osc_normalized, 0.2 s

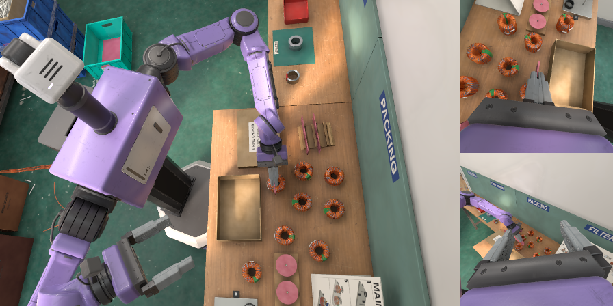R 377 -205 581, 58 76 -29, 81 -51 29, 94. L 472 72 161, 24 -58 -78, -93 -37 0, 2. Base. Camera 582 -177 1165, -26 27 -92, 92 35 -16

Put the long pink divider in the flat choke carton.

[0.000, 0.000, 0.000, 0.000, 0.000, 0.000, -1.00, -0.122, -0.261, -0.043, 0.019, 0.001, -0.023, 1.00, 0.000, 0.000, 0.000]
